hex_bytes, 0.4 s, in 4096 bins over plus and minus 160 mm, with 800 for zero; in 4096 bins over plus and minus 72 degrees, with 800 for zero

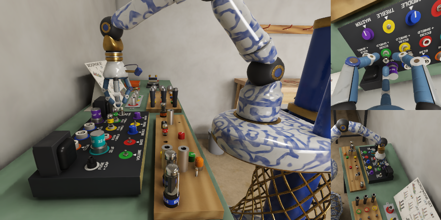R -178 175 615, 1 100 1, -72 1 -70, 34, tips 0 -25 146, 22 12 146, -22 12 146. Base. Camera 318, 0 32 95, 100 -1 0

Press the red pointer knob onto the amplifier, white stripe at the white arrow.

C145A5803804803704C14800800800800800800800800800800800800
